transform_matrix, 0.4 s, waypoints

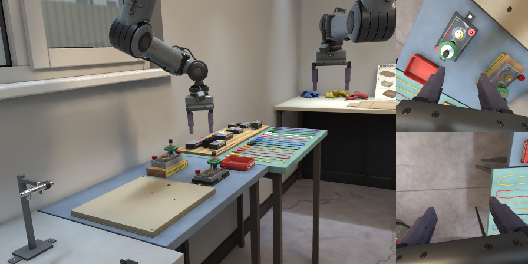R 508 -95 1100, 0 0 -100, 0 100 0, 94. L 331 325 971, 1 0 -100, -29 96 0, 59. Base. Camera -828 -188 1239, 89 40 -21, 40 -91 -6
right matrix: -1.000 0.000 0.000 0.508 0.000 1.000 0.001 -0.095 0.000 0.001 -1.000 1.100; gripper: 0.094
left matrix: -0.956 -0.294 0.010 0.331 -0.294 0.956 -0.002 0.325 -0.009 -0.005 -1.000 0.971; gripper: 0.059
base: 0.000 0.000 0.000

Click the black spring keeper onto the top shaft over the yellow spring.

right matrix: -1.000 0.000 0.000 0.508 0.000 1.000 0.000 -0.095 0.000 0.000 -1.000 1.099
left matrix: -0.956 -0.294 0.007 0.331 -0.294 0.956 -0.002 0.329 -0.006 -0.004 -1.000 0.973; gripper: 0.060
